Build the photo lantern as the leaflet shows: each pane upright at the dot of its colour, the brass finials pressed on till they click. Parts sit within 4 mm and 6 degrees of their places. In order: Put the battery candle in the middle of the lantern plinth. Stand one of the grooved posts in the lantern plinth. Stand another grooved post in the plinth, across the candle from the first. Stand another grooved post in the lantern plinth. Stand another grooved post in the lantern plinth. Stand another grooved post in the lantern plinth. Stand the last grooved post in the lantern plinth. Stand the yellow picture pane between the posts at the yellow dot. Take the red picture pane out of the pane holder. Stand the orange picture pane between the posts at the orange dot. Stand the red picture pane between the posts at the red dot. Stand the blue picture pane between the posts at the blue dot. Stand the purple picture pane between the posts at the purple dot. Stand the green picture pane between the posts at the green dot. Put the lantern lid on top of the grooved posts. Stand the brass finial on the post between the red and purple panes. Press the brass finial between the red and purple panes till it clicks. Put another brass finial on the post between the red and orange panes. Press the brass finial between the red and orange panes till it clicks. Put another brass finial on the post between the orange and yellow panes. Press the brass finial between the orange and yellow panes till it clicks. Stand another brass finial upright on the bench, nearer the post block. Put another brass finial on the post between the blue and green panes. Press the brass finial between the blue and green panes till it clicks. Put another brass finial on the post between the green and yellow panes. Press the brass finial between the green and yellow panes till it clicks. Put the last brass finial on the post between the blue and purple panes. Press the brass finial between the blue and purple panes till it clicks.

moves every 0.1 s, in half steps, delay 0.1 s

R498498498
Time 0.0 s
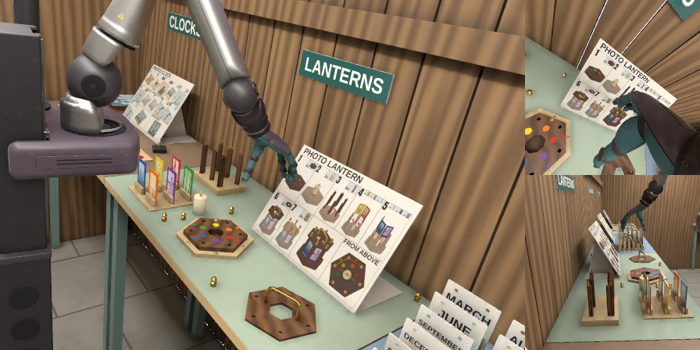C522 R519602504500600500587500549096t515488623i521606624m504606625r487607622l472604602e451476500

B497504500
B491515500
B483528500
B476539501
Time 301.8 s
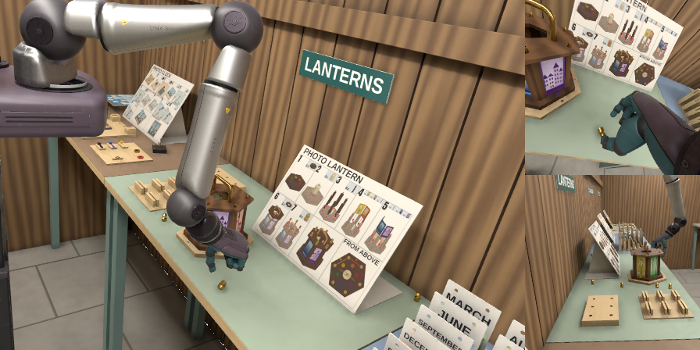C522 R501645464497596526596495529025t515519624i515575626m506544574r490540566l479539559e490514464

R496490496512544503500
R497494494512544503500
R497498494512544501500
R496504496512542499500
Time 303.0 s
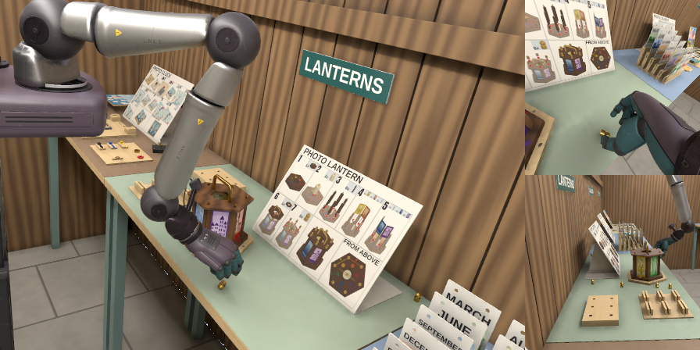C522 R501648464519590539594495466025t515519624i515575626m506544574r490540566l479539559e490521454

hold
hold
R498500500
R498500500
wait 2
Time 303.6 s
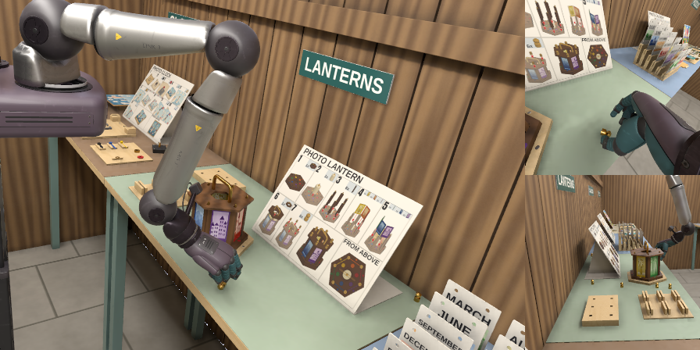C522 R501650464520590539593494464025t515519624i515575626m506544574r490540566l479539559e490523454

R498516500500496500500
R498532502502492500500
R498544502
R496542500
R496528500
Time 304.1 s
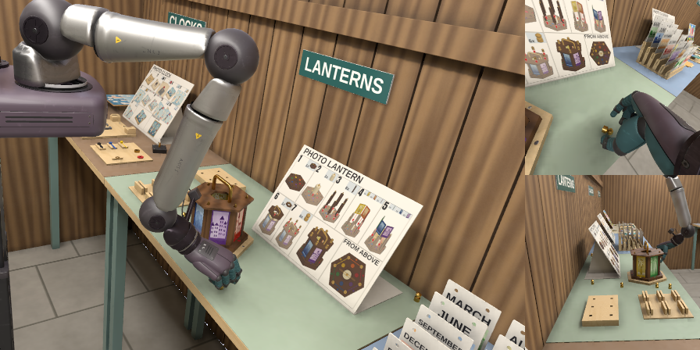C522 R501655464519590540594495468025t515519624i515575626m506544574r490540566l479539559e490530453

hold
hold
hold
hold
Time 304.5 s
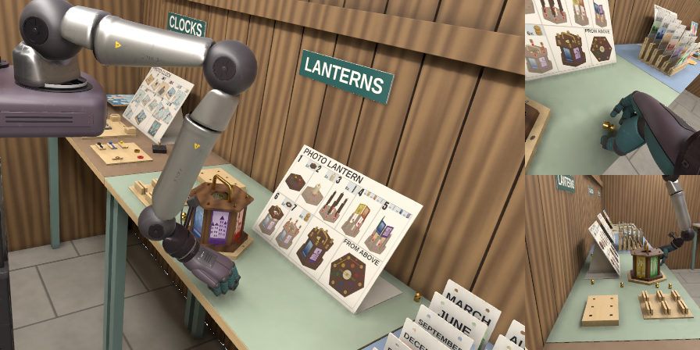C522 R501658464519590540594495468025t515519624i515574626m506544574r490540566l479539559e490531453

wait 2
R500500498t500505500i500495500
hold
Rt500505500i500495500
R498500500t500504500i500494500
R498500500t500504500
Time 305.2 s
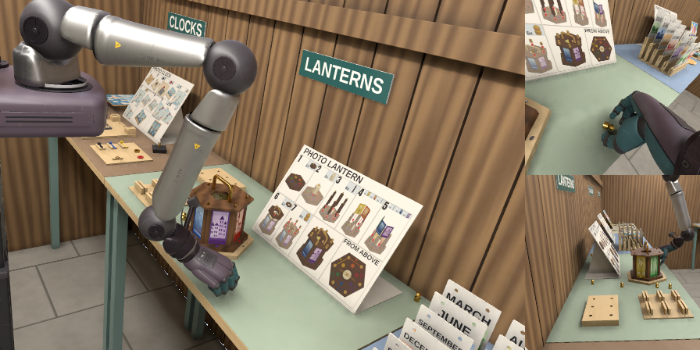C522 R501658464519590540594495468016t515525625i515567626m507544574r490540566l479539559e490531453

Rt500504500i500494500
Rt499505500i500494500
Rt499505500i500494500
Rt499505500i500494500
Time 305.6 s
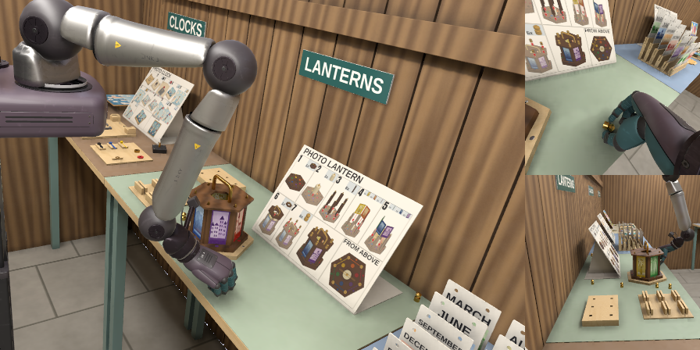C522 R501658464519590540594495468009t516529625i515561626m507544574r490540566l479539559e490531453

Rt500505500i501494500
Rt500505500i501494500
Rt499502499i500498499
Rt500509497i501490496m500500499r500500499
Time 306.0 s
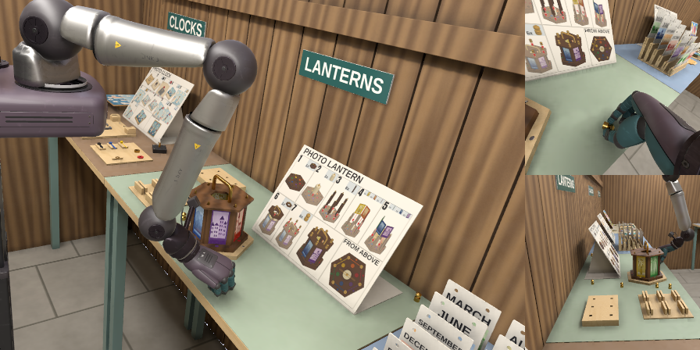C522 R501658464519590540594495468004t516532625i516558626m507544574r490540566l479539559e490531453

Rt501516494i503483493m500500497r500500497l500500498
Rt501513496i502488495l501500497
Rt501509497i502491497m500500497r500500497
Rl502498500
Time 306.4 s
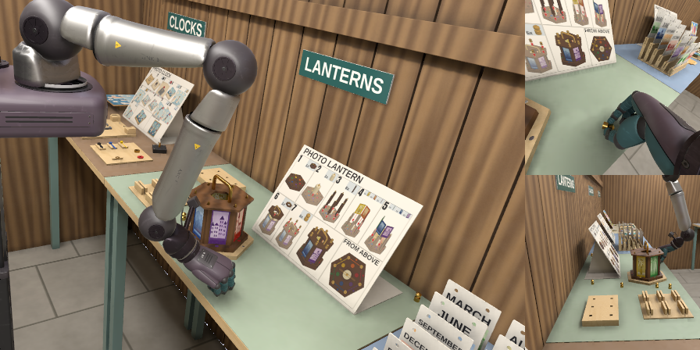C522 R501658464519590540594495468002t515534624i516556625m507544571r490540563l479539557e490531453

hold
Ri501490497
Rl502499501
Rl502499502
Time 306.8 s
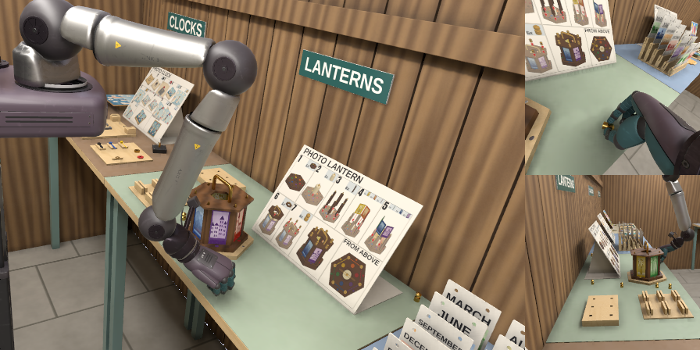C522 R501658464519590540594495468002t515534624i516556626m507544570r490540563l481537558e490531453

Rt501509498
hold
hold
hold
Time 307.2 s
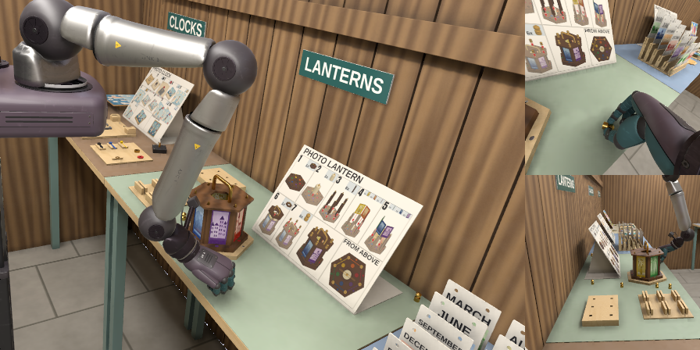C522 R501658464519590540594495468002t515533624i516556626m507544570r490540563l481536559e490531453

hold
R498480500
R498462500
R498450500
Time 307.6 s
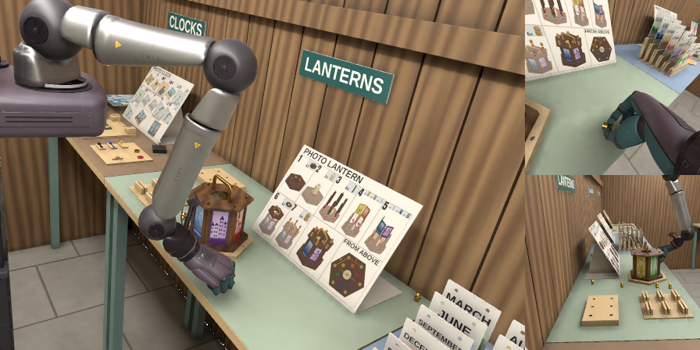C522 R501654464519590540594495468002t515533624i516556626m507544570r490540563l481536559e490529453

R498454500
R498468500
Re501484510
hold
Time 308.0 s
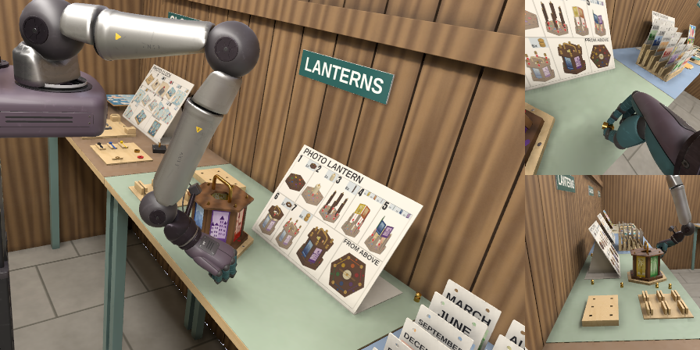C522 R501649464519590540594495468002t515533624i516556626m507544570r490540563l481536559e490523453

hold
R498500500500500500500
hold
R496500498496498502500
R493498495488494505500
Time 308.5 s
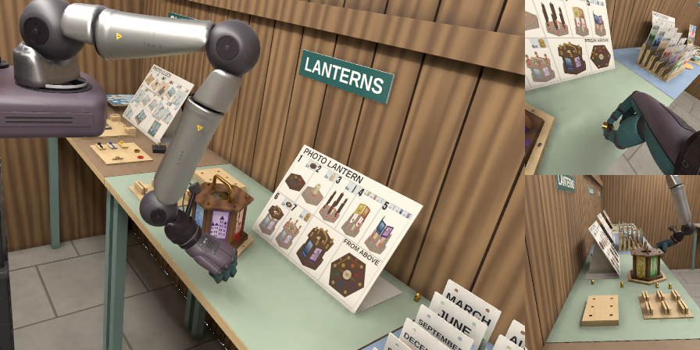C522 R501649464518590540595495468002t515533624i516556626m507544570r490540563l481536559e490523455

R489498489478490506500
R480498482470486507500
R465498471465484509500
R452498460463482509500
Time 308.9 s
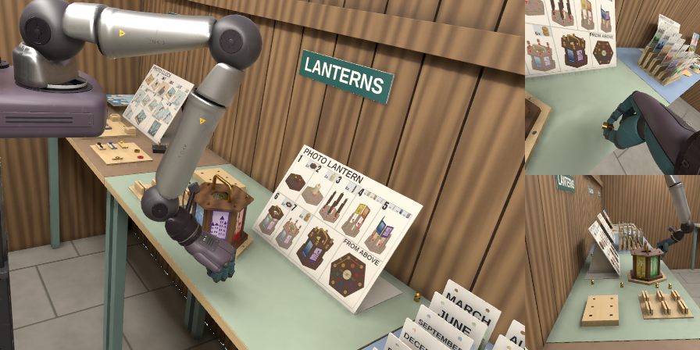C522 R497649460511596524597495477002t515533624i516556626m507544570r490540563l481536559e490520461

R441500451461482508500
R433500446458482506500
R433502448458482506500
R437502452458480504500
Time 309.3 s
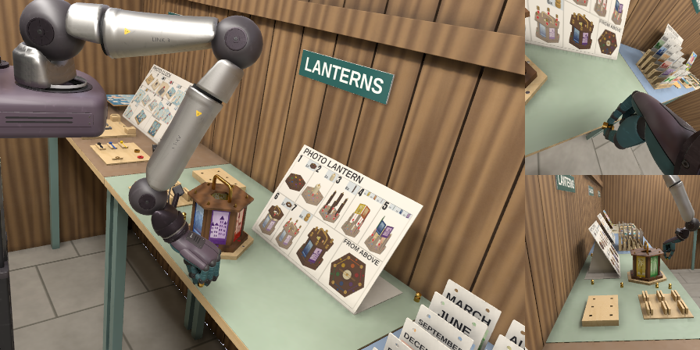C522 R486650450505600501599495489002t515533624i516556626m507544570r490540563l481536559e491523469

R450502458458480504500
R463502469458482502500
R480504484458482500500
R498506500458482500500
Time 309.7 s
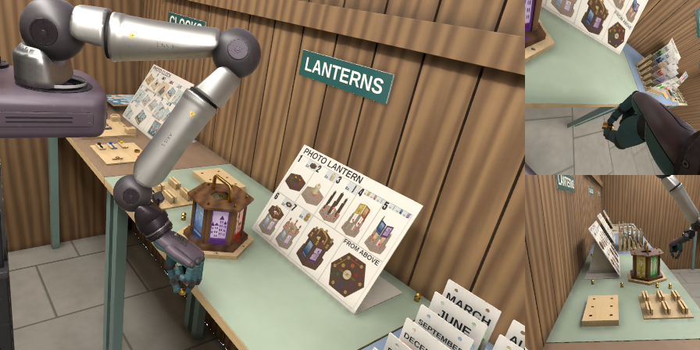C522 R480650444505597477600495502002t515533624i516556626m507544570r490540563l481536559e490529479

R519506514458480498500
R539506531457480496500
R552508541459482494500
R561508549461482494500
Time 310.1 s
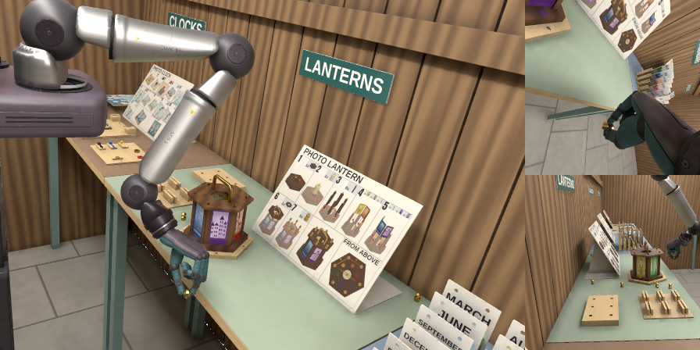C522 R487652448512588455599495515002t515533624i516556626m507544570r490540563l481536559e486532497

R561508549463484493500
R556508545467486493500
R548508540471488493500
R541506534473488494500
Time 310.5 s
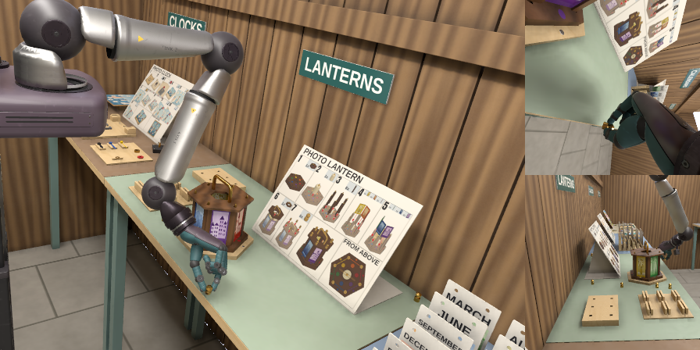C522 R497653456519577440597495525002t515533624i516556626m507544570r490540563l481536559e480534511

R535506529475488494500
R530506525477488492500
R522506520477490492500
R515506515479490492500
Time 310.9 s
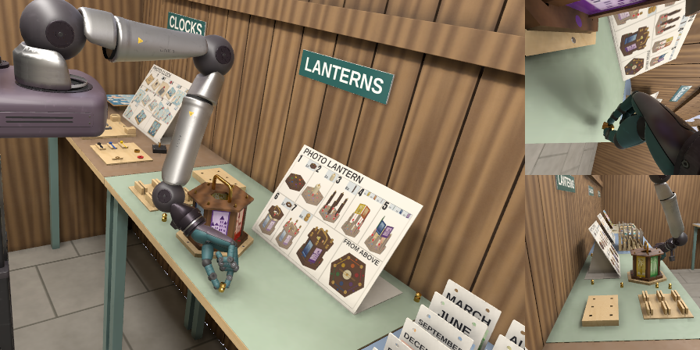C522 R502653459526569432595495531002t515533624i516556626m507544570r490540563l481536559e475538519

R509506509483492494500
R504508504486492495500
R502512502489494495500
R500518500
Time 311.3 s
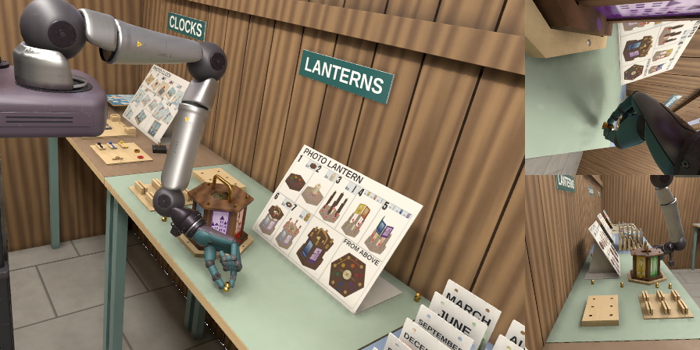C522 R504655461531561427593495536002t515533624i516556626m507544570r490540563l481536559e471542522

R500518500
R500512498
hold
hold
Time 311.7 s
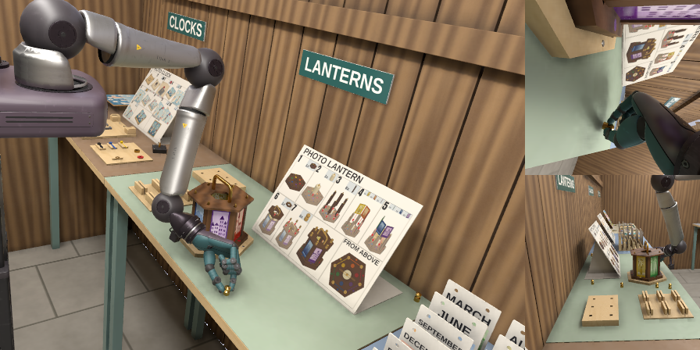C522 R504657461532560427593495536002t515533624i516556626m507544570r490540563l481536559e471545522

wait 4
R500500498
hold
hold
Rt501505499i501495499l500499501
Rt499500500i500499500l500501500
Rt500498500i500502500l500501500
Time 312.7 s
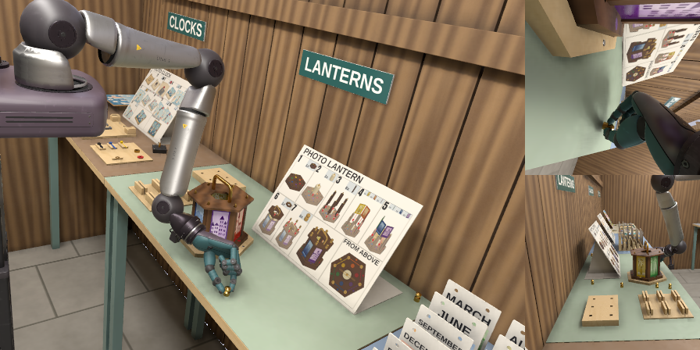C522 R504657461532560427593495536002t516533625i516556626m507544570r490540563l481535559e471545522

Rt500496500i499504500l501500500
Rt500490499i499513499m500500501r500500501l500501500
Ri499513499m500500502r500500502
Rt500496500i500509500
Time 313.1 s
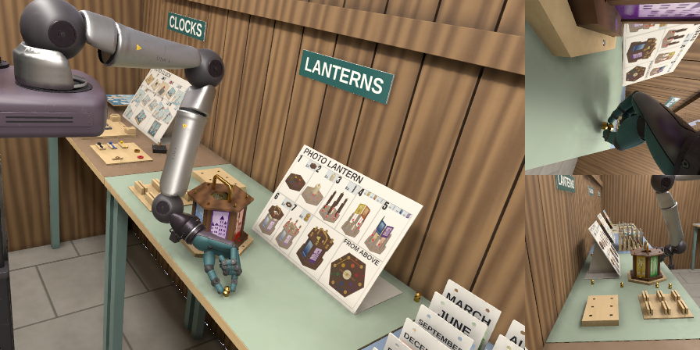C522 R504657461532560427593495536016t515524624i515567625m507544571r490540563l480537559e471545522

Ri500503500m500500502r500500502l500501500
R500498498m500500502r500500502
Ri500499500l499501500
hold
R498498498l500501500
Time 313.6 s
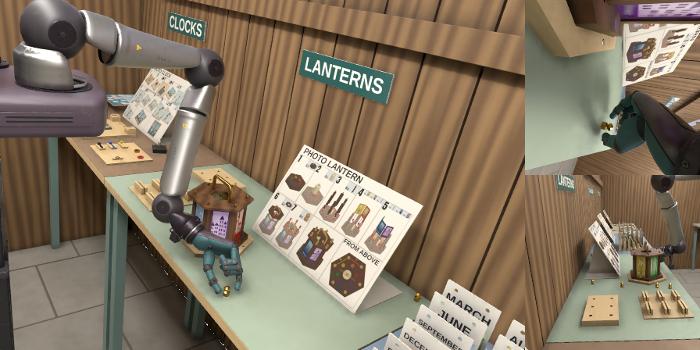C522 R504657461532560427593495536018t515524624i515570626m507544574r490540566l479538559e471545522

R498486498l500501501
R498464498
R500452498508502503500
R500456496521504508500
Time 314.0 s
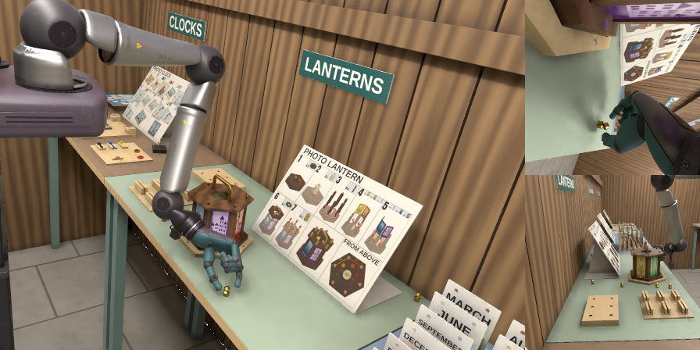C522 R504651461531562428593495536018t515524624i515569626m507544574r490540566l479539560e471541523

R501468492531506513500
R501476490539508514500
R501480490541508514500
R501480490543508514500
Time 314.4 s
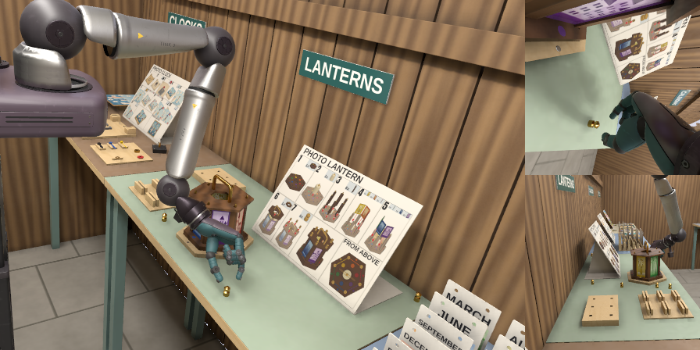C522 R504648460523579443595495531018t515524624i515569626m507544574r490540566l479539560e478528515

R501482490543508512500
R503482490543508512500
R501484488543508512500
R501482488543508512500
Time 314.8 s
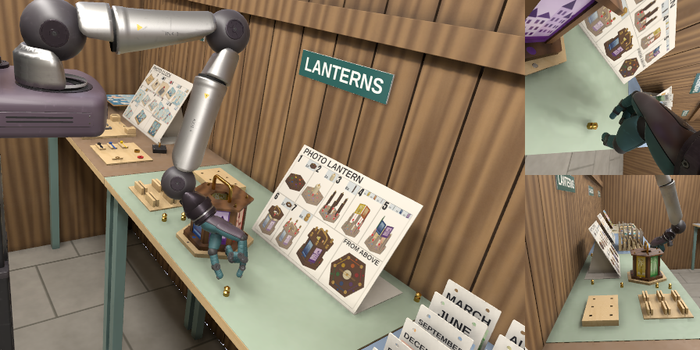C522 R505646460514592464597495525018t515524624i515569626m507544574r490540566l479539560e485518499

R501486486543508510500
R501490486541508508500
R499498488539506508500
R501502490537506507500
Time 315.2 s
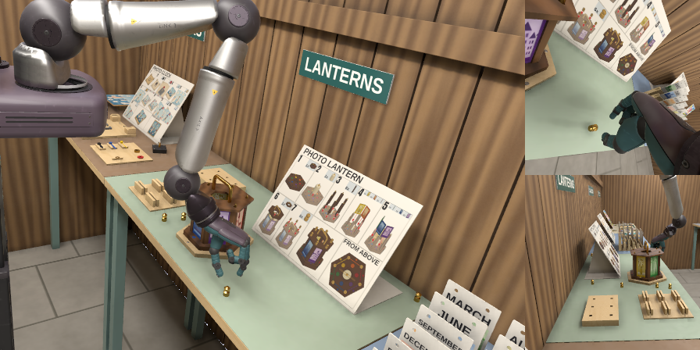C522 R505645459508599487598495519018t515524624i515569626m507544574r490540566l479539560e489511480

R499512492533504505500
R499522494524504504500
R498524496516502503500
hold
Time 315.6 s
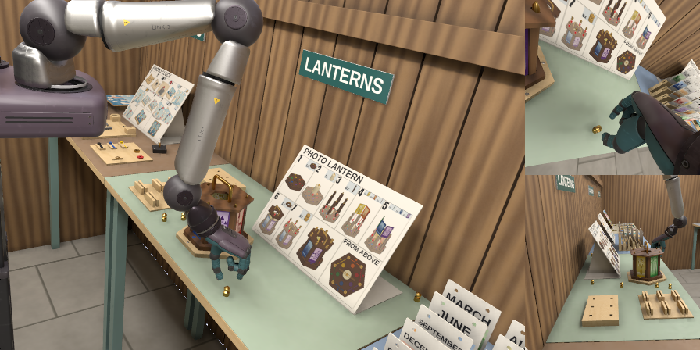C522 R505648458505600500599495516018t515524624i515569626m507544574r490540566l479539560e490513467

R498506500
hold
hold
hold
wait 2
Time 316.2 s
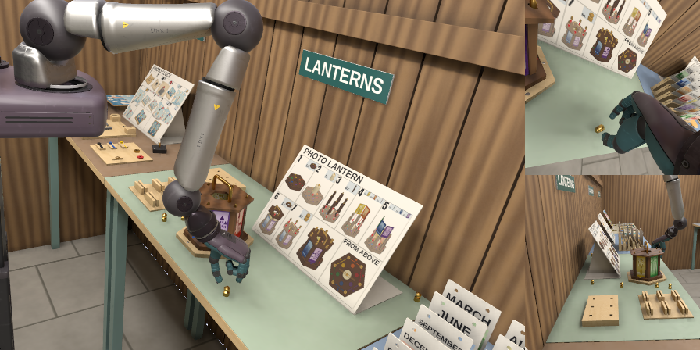C522 R505649458505600501599495516018t515524624i515569626m507544574r490540566l479539560e490514466

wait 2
R496516504
R497534508
R497544508
R498542504
R498528500
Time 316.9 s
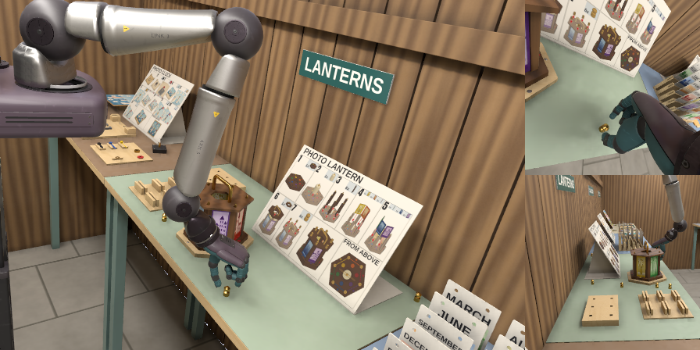C522 R504654459505600501599495516018t515524624i515569626m507544574r490540566l479539560e491521466

hold
hold
hold
hold
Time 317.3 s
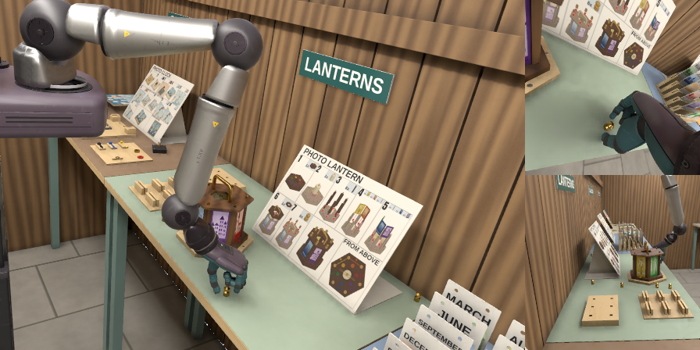C522 R504657459505600501599495516017t515524624i515569626m507544574r490540566l479539560e491522466

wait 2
R500500498t500505500i500495500
hold
Rt500505500i500494500
Rt500505500i500494500
Ri500494500
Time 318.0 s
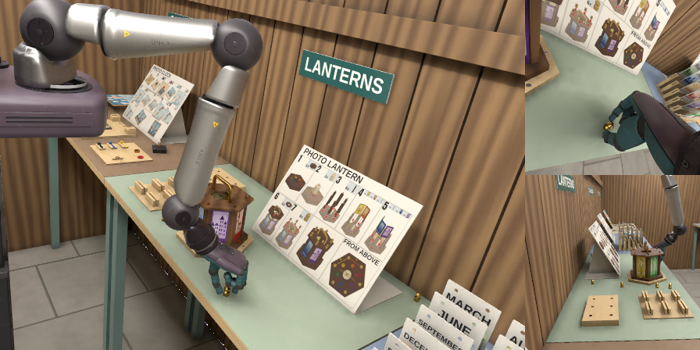C522 R505657459505600501599495516009t515530624i515563626m507544574r490540566l479539560e491523466

Rt500504500i501494500
Rt500505500i501494500
Rt499503500i500499500
Rt500505499i501494498l500500499
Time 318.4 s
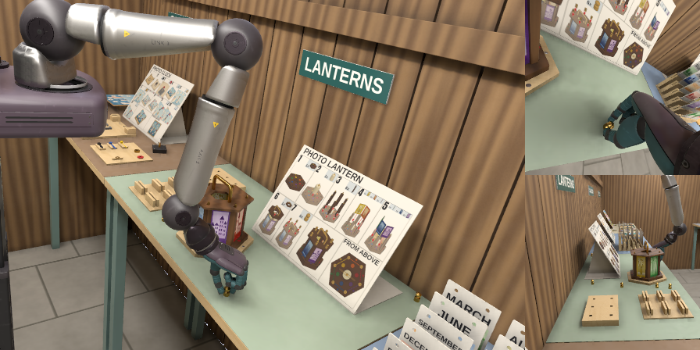C522 R505657459505600501599495516004t515533625i516559626m507544574r490540566l479539560e491523466

Rt501509497i502489496m500500497r500500497l501500498
Rt501513495i502486494l501500497
Ri502487495m500500497r500500497
Rt501514495i502486495m500500497r500500497l501500497
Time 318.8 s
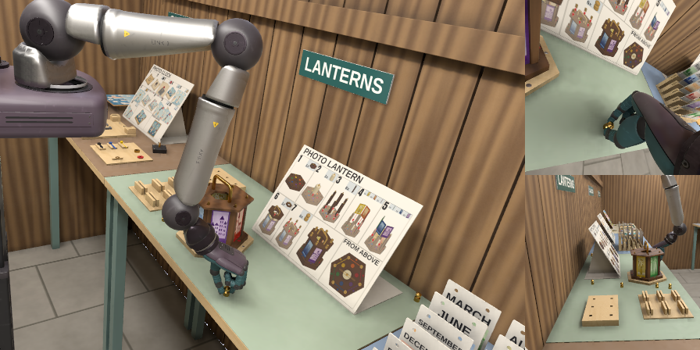C522 R505657459505600501599495516002t515534624i516557625m507544571r490540563l479539557e491523466

Rt502514496i502487496m500500497r500500497
Rm500500497r500500497l500500498
Rm500500497r500500497l500500498
Ri502489496l501499501
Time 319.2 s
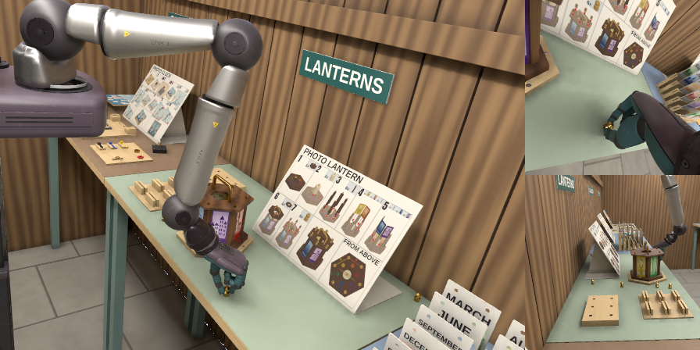C522 R505657459505600501599495516002t515534624i516557626m507544566r491540559l479538555e491523466

Rl501500502
Rl501500502
Rl501500502
Rl501499501
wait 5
R498484500
R498468500
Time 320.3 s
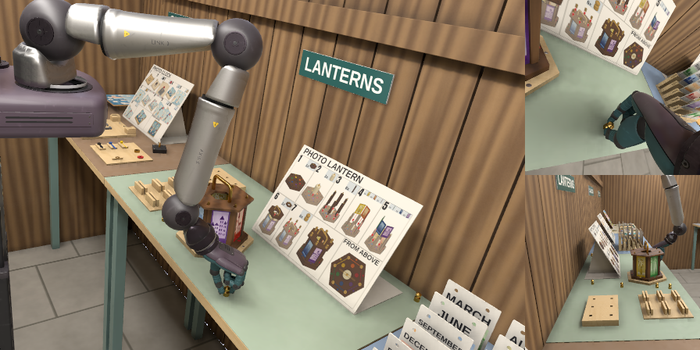C522 R505657459505600501599495516002t515534624i516557626m507544566r491540559l480538556e491522466

R498458498
R498460498
R498472500
hold
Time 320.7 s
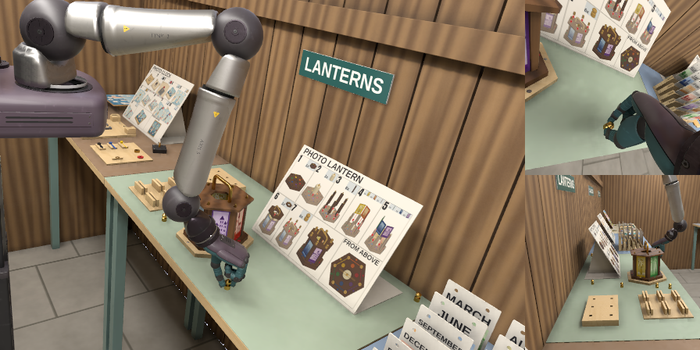C522 R505650459505600501599495516002t515534624i516557626m507544566r491540559l480538556e490516466

hold
hold
hold
R497480516500502500500
R497458534
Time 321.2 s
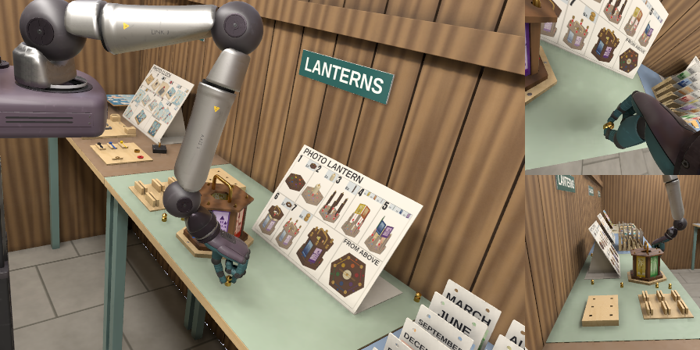C522 R505649460505600501599495516002t515534624i516557626m507544566r491540559l480538556e490514467

R495432559498502500500
R495416571498504500500
R493406581
R494402585500504500500
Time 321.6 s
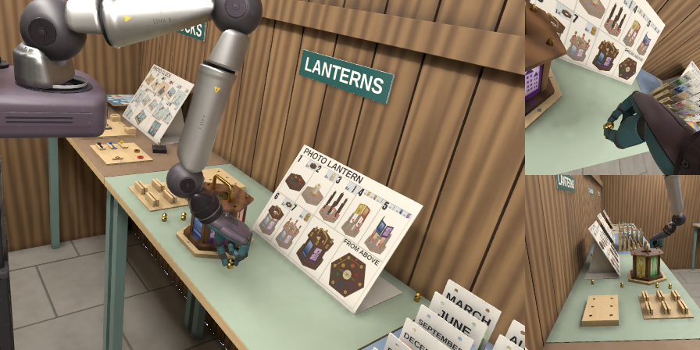C522 R504638469505600500599495514002t515534624i516557626m507544566r491540559l480538556e486500476

R494402585500504500500
R494402585500504500500
R492404587500504500500
R492408589
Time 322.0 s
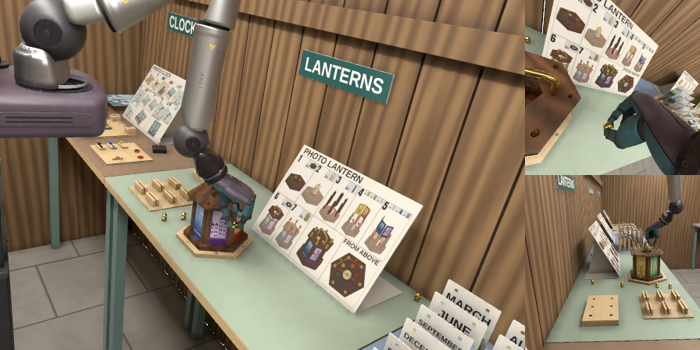C522 R504621484505600500599495512002t515534624i516557626m507544566r491540559l480538556e475482488

R492422591500504500500
R494444589
R495490573500504498500
R497532553
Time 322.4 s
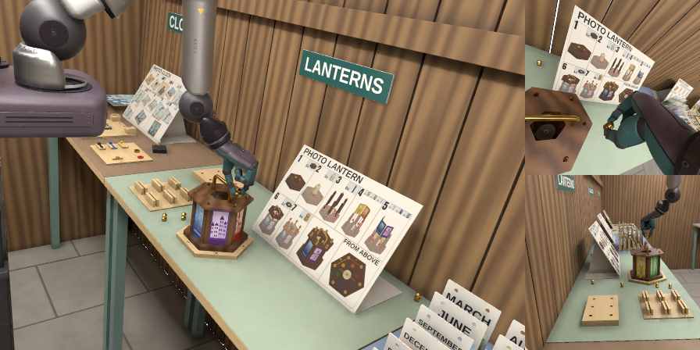C522 R503609501506600500599494510002t515534624i516557626m507544566r491540559l480538556e462472499

R496556526
R499556510
R498536500
R498518498502500500500
